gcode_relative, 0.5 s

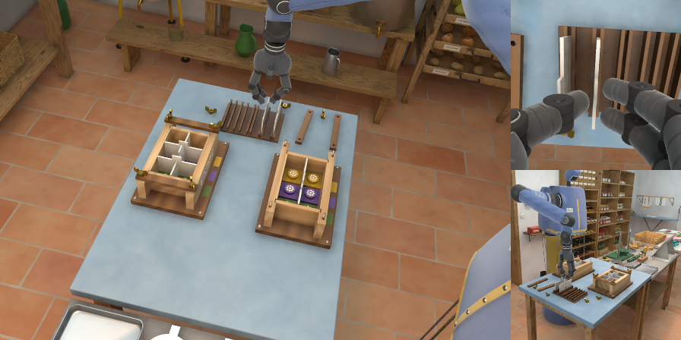R 836 -517 109, 0 0 -100, 97 26 0, 11, tips 0 -18 176, 15 15 178, -15 16 178. Base. Camera 414 602 1108, 24 -62 -75, -89 -45 9

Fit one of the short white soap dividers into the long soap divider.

G91 G1 X0.2 Y-1.5 Z-24.8 A-0.1 B-0.6 C0.5 S14.3
